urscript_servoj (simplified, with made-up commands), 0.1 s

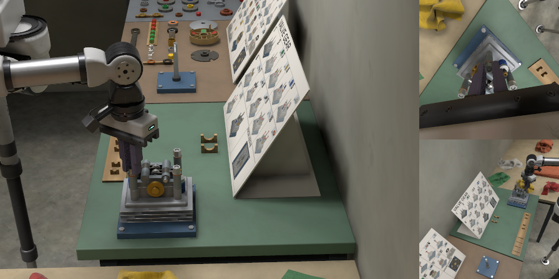R joints 112 109 -78 121 -67 90 135, 505 -288 142, 0 0 -100, -83 56 0, 13. Torso joints 584. Base. Camera 647 -1443 890, 1 86 -51, 100 -2 -1
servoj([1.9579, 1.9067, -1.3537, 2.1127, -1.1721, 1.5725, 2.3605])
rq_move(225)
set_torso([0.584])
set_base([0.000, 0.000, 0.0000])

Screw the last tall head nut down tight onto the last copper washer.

servoj([1.9624, 1.9095, -1.3534, 2.1159, -1.1705, 1.5689, 2.3795])
rq_move(190)
